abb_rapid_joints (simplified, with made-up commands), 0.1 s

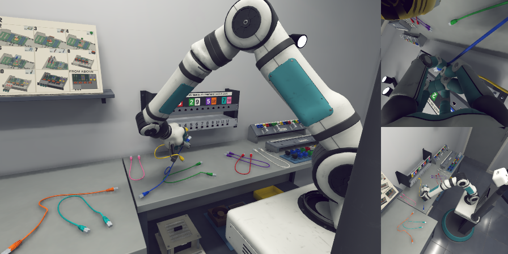R joints -36 31 104 -64 71 64, 604 127 1009, 45 -73 -52, 89 33 31, 4, tips 0 -7 140, -14 4 115, 5 7 137, -6 13 140, 20 7 90. Torso joints 654. Base. Camera -142 447 1308, 87 -40 -27, -41 -91 2
MoveAbsJ [-35.6,31.3,104.1,-64.4,70.6,63.7], v10, fine, tool0;
g_MoveTo 3.6;
Set_thumb [0.0,-6.5,140.2];
Set_index [-14.1,4.5,115.1];
Set_middle [5.2,6.5,137.5];
Set_ring [-5.7,13.3,139.7];
Set_little [20.4,7.4,89.8];
Set_torso [653.7];
Set_base [0.0,0.0,0.0];

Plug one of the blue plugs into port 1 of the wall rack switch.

MoveAbsJ [-36.0,31.7,103.9,-64.9,71.0,73.3], v20, fine, tool0;
g_MoveTo 0.0;
Set_thumb [0.0,8.0,128.3];
Set_index [-19.0,5.9,106.9];
Set_middle [-2.4,-4.0,127.3];
Set_ring [-2.1,0.4,131.6];
Set_little [19.7,6.8,93.1];
Set_base [0.0,0.1,0.0];
